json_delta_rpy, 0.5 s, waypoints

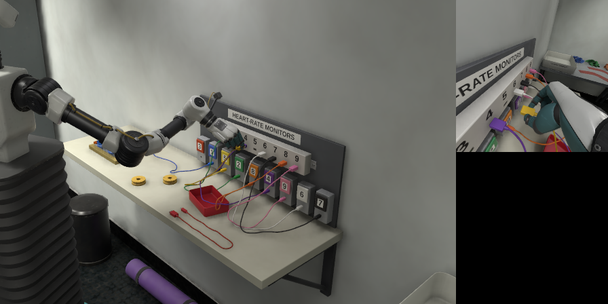R 411 -723 1088, 40 -30 -86, -41 -90 12, 4, tips 16 34 124, 16 62 125, 6 45 62, -11 43 56, -22 42 51. Base. Camera -1207 -1323 1829, 85 34 -41, 37 -93 1

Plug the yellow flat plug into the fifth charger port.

{"arm": {"position": {"x": 6.6, "y": -15.3, "z": -23.3}, "rotation": {"roll": 5.0, "pitch": -5.3, "yaw": -1.4}, "grip": 0.00, "thumb": {"thumb_x": 2.0, "thumb_y": 17.0, "thumb_z": -6.0}, "index": {"index_x": 2.9, "index_y": -18.0, "index_z": -7.0}, "middle": {"middle_x": -0.1, "middle_y": -0.7, "middle_z": 0.8}, "ring": {"ring_x": -0.2, "ring_y": 0.3, "ring_z": -0.1}, "little": {"little_x": 0.4, "little_y": 0.0, "little_z": -0.1}}, "base": {"forward": 0.0, "left": -0.1, "turn_left": 0.0}}
